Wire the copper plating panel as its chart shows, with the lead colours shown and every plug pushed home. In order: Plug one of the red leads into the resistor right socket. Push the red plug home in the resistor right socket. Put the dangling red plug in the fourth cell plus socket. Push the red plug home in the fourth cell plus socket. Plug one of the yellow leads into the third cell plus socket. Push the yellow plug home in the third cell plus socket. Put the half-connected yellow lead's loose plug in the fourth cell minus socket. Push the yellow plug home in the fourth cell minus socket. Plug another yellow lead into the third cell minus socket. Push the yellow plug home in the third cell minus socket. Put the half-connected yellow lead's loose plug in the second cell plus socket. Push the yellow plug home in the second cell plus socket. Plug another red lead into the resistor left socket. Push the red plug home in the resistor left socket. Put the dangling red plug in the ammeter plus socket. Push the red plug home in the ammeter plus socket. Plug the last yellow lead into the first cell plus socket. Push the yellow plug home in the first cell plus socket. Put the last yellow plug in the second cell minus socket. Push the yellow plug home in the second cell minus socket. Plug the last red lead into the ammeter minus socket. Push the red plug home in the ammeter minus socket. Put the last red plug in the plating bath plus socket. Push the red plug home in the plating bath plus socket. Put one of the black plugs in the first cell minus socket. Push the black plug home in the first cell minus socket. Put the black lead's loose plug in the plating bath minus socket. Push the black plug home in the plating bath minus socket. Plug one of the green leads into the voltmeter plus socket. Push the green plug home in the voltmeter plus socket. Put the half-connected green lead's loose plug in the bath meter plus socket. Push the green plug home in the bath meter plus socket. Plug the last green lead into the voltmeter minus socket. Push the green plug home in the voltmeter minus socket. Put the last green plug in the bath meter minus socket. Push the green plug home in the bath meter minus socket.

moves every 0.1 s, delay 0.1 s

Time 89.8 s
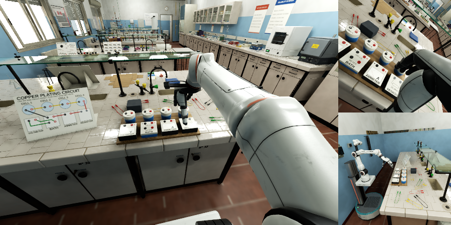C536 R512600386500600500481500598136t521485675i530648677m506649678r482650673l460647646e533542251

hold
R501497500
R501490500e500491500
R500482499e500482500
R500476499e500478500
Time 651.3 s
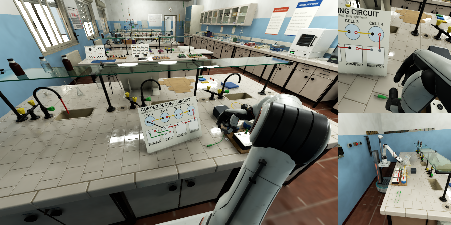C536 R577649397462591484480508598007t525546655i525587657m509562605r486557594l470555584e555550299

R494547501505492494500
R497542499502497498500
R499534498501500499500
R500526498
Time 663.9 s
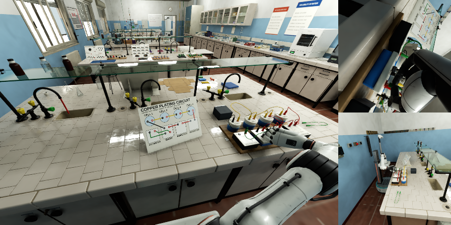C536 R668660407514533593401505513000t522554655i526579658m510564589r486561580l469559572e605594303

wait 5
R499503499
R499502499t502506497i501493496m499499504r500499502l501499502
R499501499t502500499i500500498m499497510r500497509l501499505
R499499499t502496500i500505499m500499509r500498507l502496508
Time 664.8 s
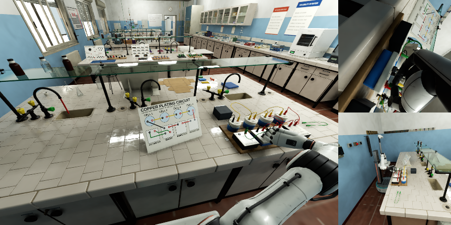C536 R668660407514533593401505513000t523553654i526580657m509561596r486558586l469558576e604594302

R498492500t502495500i500505499m500500506r500498510l501497509
R498483501m500500503r500499507l500499506
R498479501t500499500m500500503r500499504l500500503
R498481501m500500503r500500502l500500501
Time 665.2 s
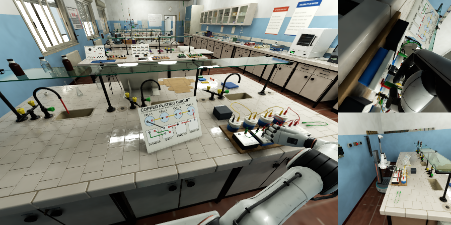C536 R668654407514533593401505513003t525549655i526584656m509562600r486557593l470555584e603591302

R498489500m500500503
R499495500m500500503
Rm500500503
Rm500500503
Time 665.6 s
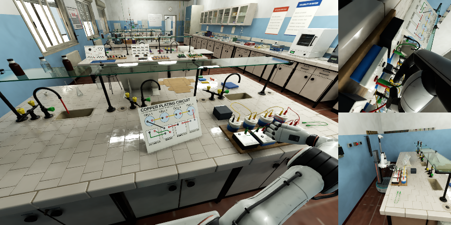C536 R668651407514533593401505513002t524549655i526584656m509562604r486557594l470555584e603590302

Rt500503500i500498500
Rt500505500i500496500
R498498499i500496500
Rt500504500i500495500
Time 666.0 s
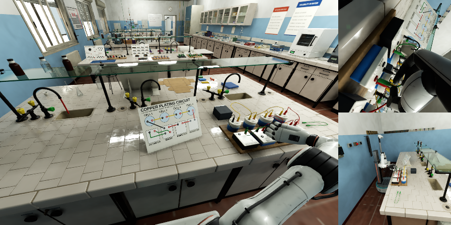C536 R667651407514533593401505513000t525554655i526581656m509561606r486557594l470555584e603590302

Rt500503500i501495500
R499502500t500503500i501495500
R499504500t500504500i501495500
R499505499t500504500i500495500
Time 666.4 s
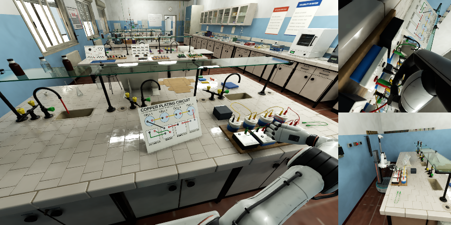C536 R667652407514533593401505513000t524557655i527576657m509561606r486557594l470555584e603591302

R499504499t500505499i500495499
R499506499t501501499i500499499
R499507500t502505497i501495497m500500498r500500499
R499509500t503508495i502492495m500499495r500500496l501501497
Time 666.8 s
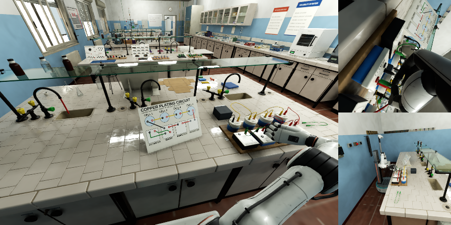C536 R668653408514533593401505513000t523557655i526575657m509562605r486557593l470555584e603591302

R499511500t503511495i502490495l501501496
R499512499m500500495r500500496
R499514499i502490495m500500495r500500496l501501496
R499512499m500500495r500500496
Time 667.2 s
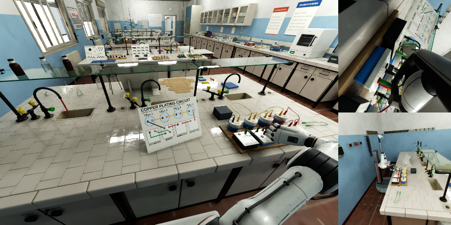C536 R668654408514532594401505513000t523558655i527575657m509561598r486557588l470557579e604592303

R499514499m500500496r500501496l500501497
R499517499m500500496r500501496l500501497
R499519500m500500496r500501496l500501497
R500500501500500500500m500501496r499501496l500501497
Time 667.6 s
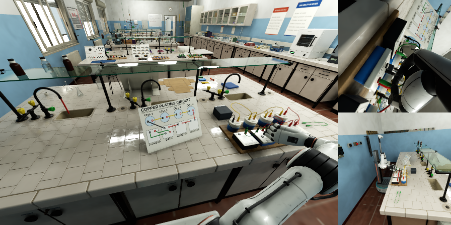C536 R668654408514532594401505513000t523558655i527575657m509561592r486558583l470558575e604592303

Rl500501497
Rm500502498r499502498
Rm500502498r500502498l500501499
hold
R498500500r500502499
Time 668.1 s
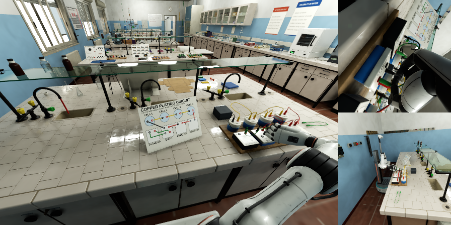C536 R668654408514532594401505513000t524558655i528574657m509564589r486560580l469560572e603592302

hold
R499499500
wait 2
Rt502508495i501492495
Rt501502497i499498497m500499504r500499502l501499502
Rt501491500i498510499m500497510r500496505l501497507
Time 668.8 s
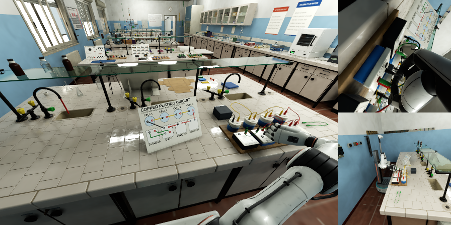C536 R668654408514532594401505513000t523557655i527574657m509564590r486561580l469560573e603592302

Rt501484500i497518499m500499510r500498508l502495508
Rt501483501i498517501m500500506r500498506l501498509
Rt500490500m499500503r500499504l500499505
R499499499t500497500m499500506r500500503
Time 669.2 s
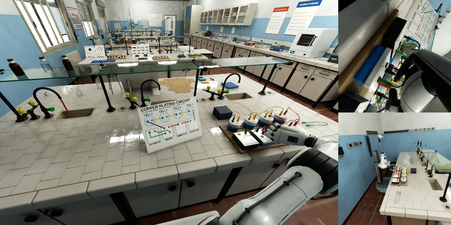C536 R668654408514532594401505513015t525541655i525592656m509562599r486558588l470555582e603592302

Rr500500503l500500502
Rr500500503
Rr500500503
R499499498r500500502
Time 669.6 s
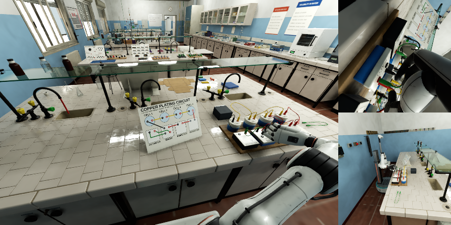C536 R668654408514532594401505513017t524540655i524594657m508562605r486557592l469555585e603592302

R498498493
R498496486
R496493477
R494490468
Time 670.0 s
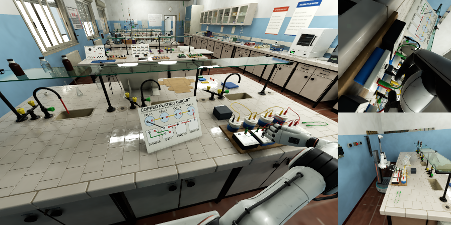C536 R667653403515532594401505514017t524540655i525594657m508562605r486557593l469555585e602587299

R492481457499498497500
R490471453499496492500
R492469469499492483500
R496475491499488474500
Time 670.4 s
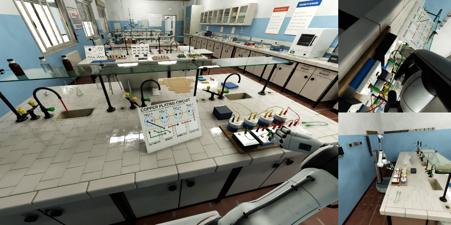C536 R664642385514529595402519509017t524540655i525594657m508562605r486557593l469555585e596573291

R499482505499485470500
R500486508499484469500
R501488508500484468500
R500488508500483469500
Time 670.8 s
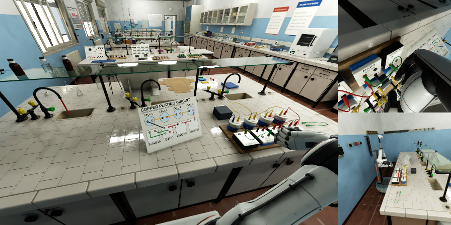C536 R664636387506525597418557490017t525540655i525594657m508562605r486557593l469555585e591569292

R501488508499483470500
R501488509499483470500
R501488509499482471500
R501488509499481471500
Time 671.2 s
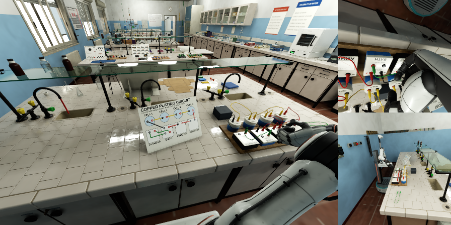C536 R664631391488526596463589472017t524540655i525594657m508562605r486557593l469555585e587566294

R501488509499481471500
R501489509498481472500
R501492509498480472500
R501495510497480473500
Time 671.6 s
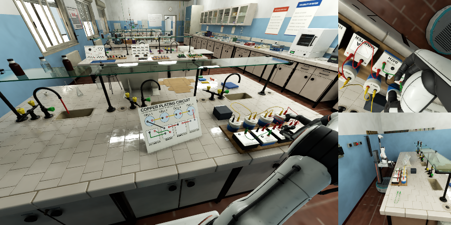C536 R664627395471536589514593467017t524540655i525594657m508562605r486557593l469555585e582563296

R500497510497480473500
R500499510497479473500
R499500510496478473500
R499500510495479474500
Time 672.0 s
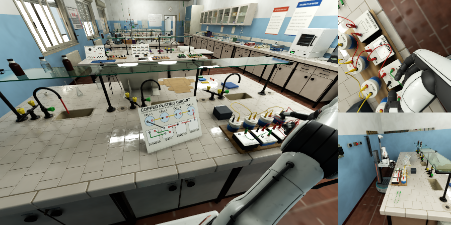C536 R664628399462551577555579474017t524540655i525594657m508562605r486557593l469555585e578561299

R499500510495479474500
R498500510495478475500
R497500510494478475500
R497500510494478474500
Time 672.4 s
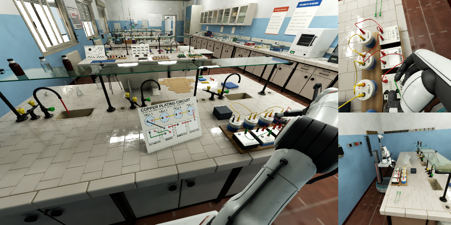C536 R664629402462572558586550495017t524540655i525594657m508562605r486557593l469555585e574559300

R497500510494479475500
R496501510494480477500
R496501508495484481500
R497501506496487484500
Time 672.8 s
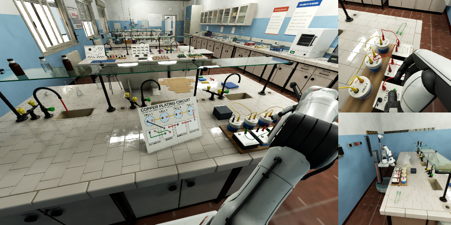C536 R664630406475588540596517523017t524540655i525594657m508562605r486557593l469555585e570557301

R498500504497490487500
R497499503498492490500
R498499501499496495500
hold
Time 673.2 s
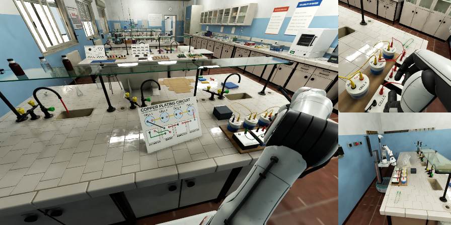C536 R664631407486593533593502536017t524540655i525594657m508562605r486557593l469555585e568556300

R499500499
hold
hold
hold
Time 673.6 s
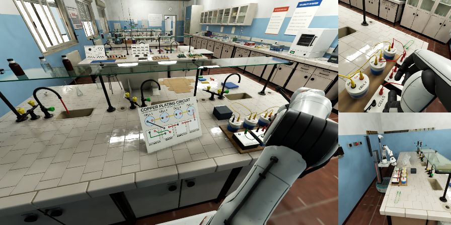C536 R663631407486593533593502536017t524540655i525594657m508562605r486557593l469555585e568556300

B500498500
B500493500
B500485500
B500476500
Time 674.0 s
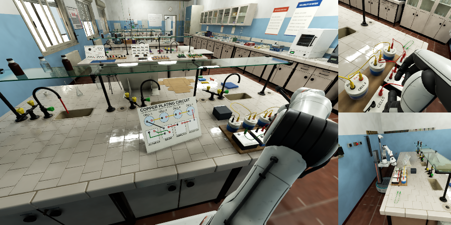C536 R664631407486593533593501536017t524540655i525594657m508562605r486557593l469555585e568556301

B500468500
B500462500
B500455500
B500448500
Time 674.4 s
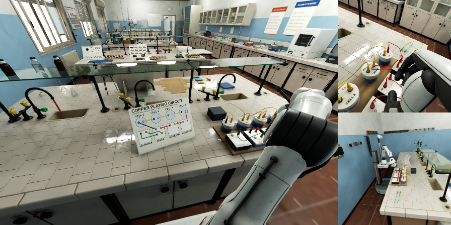C536 R664631407486593533593501536017t524540655i525594657m508562605r486557593l469555585e565556300

B500444499
B499440499
B499436500
B500432500
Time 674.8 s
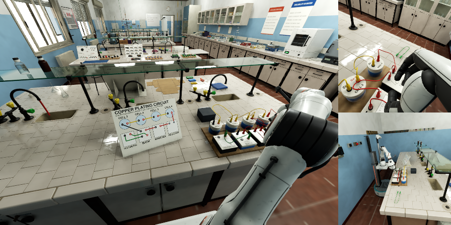C536 R664631407486593533593502536017t524540655i525594657m508562605r486557593l469555585e568556301

B500431500
B500430500
B500430500
B499431499
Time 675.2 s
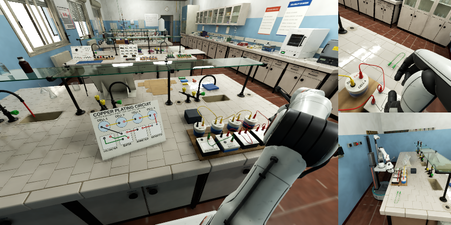C536 R664631407486593533593502536017t524540655i525594657m508562605r486557593l469555585e568556301

B499433499
B500436500
B500440500
B500445500
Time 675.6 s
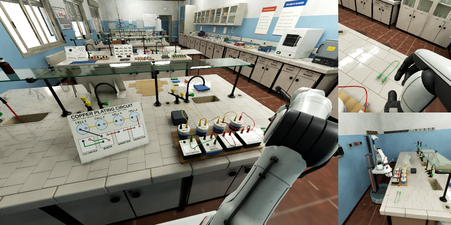C536 R663631407485593533593502536017t524540655i525594657m508562605r486557593l469555585e564556300

B500450500
B500456500
B500463500
B500470500
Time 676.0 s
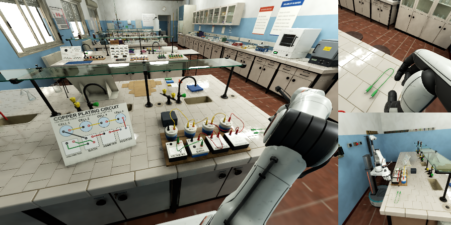C536 R663631407485593533593502536017t524540655i525594657m508562605r486557593l469555585e567556300

B500478500
B500487500
B500494500
hold
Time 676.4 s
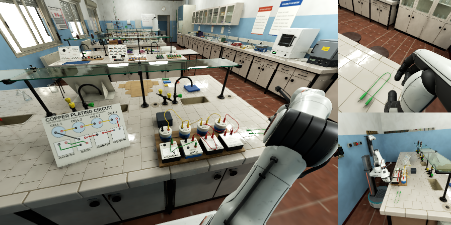C536 R663631407485593533593502536017t524540655i525594657m508562605r486557593l469555585e567556300

hold
hold
hold
R499508505500496500500
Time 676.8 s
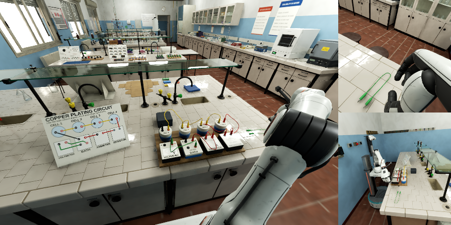C536 R663631407486593533593502536017t524540655i525594657m508562605r486557593l469555585e568556300

R499517512499492501500
R499527519499488501500
R499531523500486500500
R499537526500483501500
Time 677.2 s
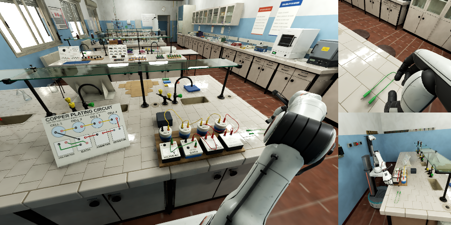C536 R663644416478594527584504554017t525540655i525594657m508562605r486557593l469555585e575563307

R499541529500481501500
R499543531500481501500
R498540530501482501500
R498533524502485500500
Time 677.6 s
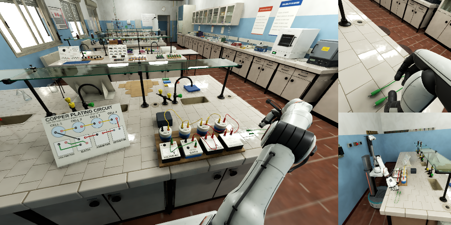C536 R662660427471594518568507573017t524540655i525594657m508562605r486557593l469555585e586582318

R498527518502489500500
R498519513502492500500
R497514509501494500500
R498507505501496500500
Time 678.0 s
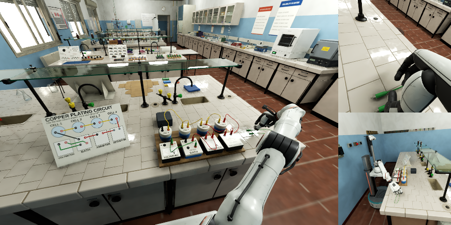C536 R661671433469594514556506582017t524540655i525594657m508562605r486557593l469555585e591597323

hold
hold
hold
R493505499501501500500
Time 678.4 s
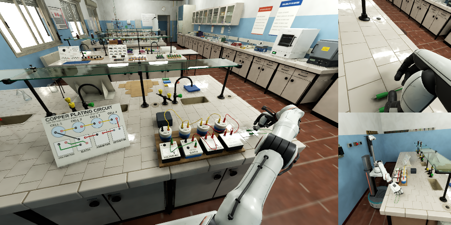C536 R661671434468594514555506583017t524540655i525594657m508562605r486557593l469555585e592598324

R486512499501502500500
R483517498
R484518497500502500500
R489515496
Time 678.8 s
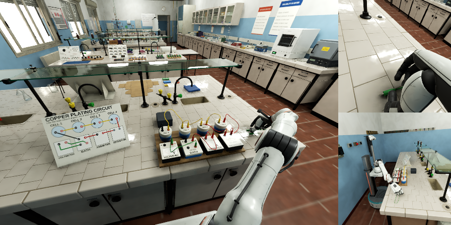C536 R654679433468593516558506582017t525540655i525594657m508562605r486557593l469555585e588591323

R493510496500501500500
R496504498
R498500499
hold
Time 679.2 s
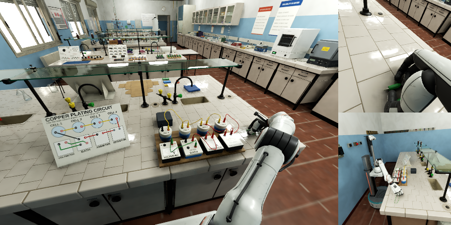C536 R653682433468593516558505581017t525540655i525594657m508562605r486557593l469555585e587590323

hold
R499499499
R499501499
R499502499
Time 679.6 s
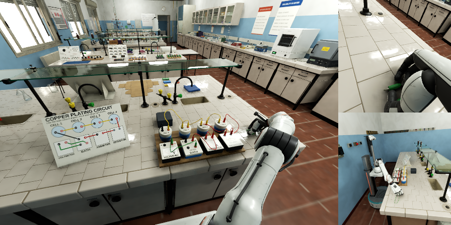C536 R653682433468593516558506581017t525540655i525594657m508562605r486557593l469555585e588590323

R499503499
R499498499t499500500
hold
hold
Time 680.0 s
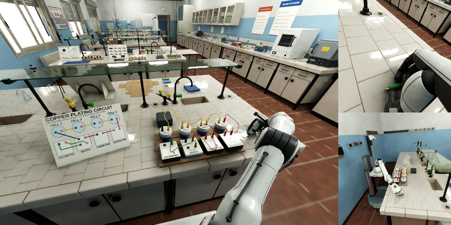C536 R653682433468594516558505581017t524540655i525594657m508562605r486557593l469555585e587590323

R499499499
hold
hold
Rt500505500i500495500
hold
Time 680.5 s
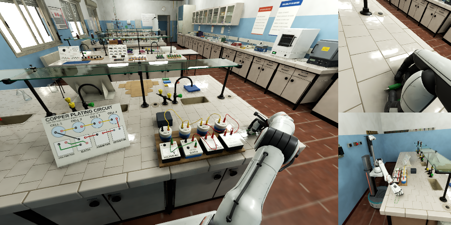C536 R653682433468593516558506581013t524542655i525591657m508562605r486557593l469555585e587590323

Ri500495500
Rt500502500i500495500
Ri501495500
Rt500502500i501494500
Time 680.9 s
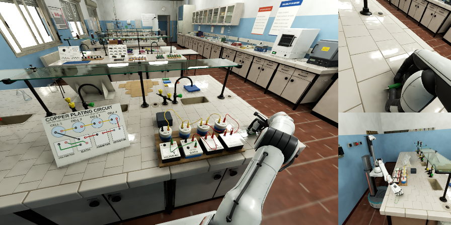C536 R653682433468593516558506581007t524545655i525586657m509562605r486557593l469555585e587590323

Rt500503500i501494500
Rt500504500i500494500
R500500499t500504499i500494499
Rt500504499i501494499
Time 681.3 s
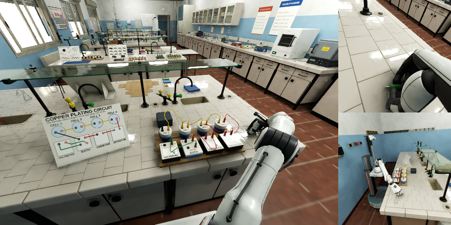C536 R653682433468593516558506581001t524549655i526580657m509562605r486557593l469555585e588590323

R499500498t500500499i500498499
R499500498t500502499i500497498m500500499r500500499l501500498
R499500499t501505497i501495497m500500495r500500496l501501496
hold
